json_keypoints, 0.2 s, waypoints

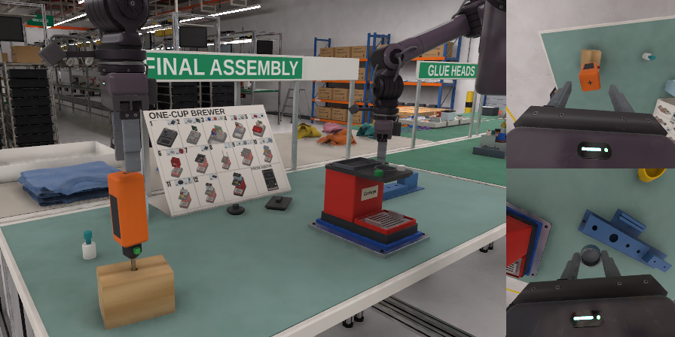R 407 -272 127, 1 0 -100, 30 -96 0, 41. L 507 500 249, 1 -1 -100, 90 -44 1, 72. Base. Camera 4 858 374, 59 -77 -23, -79 -61 1
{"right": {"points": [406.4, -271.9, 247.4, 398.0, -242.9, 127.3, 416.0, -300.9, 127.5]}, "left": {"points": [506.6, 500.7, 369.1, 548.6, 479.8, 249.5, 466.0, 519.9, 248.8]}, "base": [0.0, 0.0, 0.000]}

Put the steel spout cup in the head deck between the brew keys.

{"right": {"points": [388.3, -221.2, 281.9, 375.9, -197.7, 162.0, 399.7, -244.1, 161.8]}, "left": {"points": [510.5, 510.3, 381.2, 547.6, 484.3, 261.6, 474.3, 534.4, 260.9]}, "base": [0.0, -0.1, 0.000]}
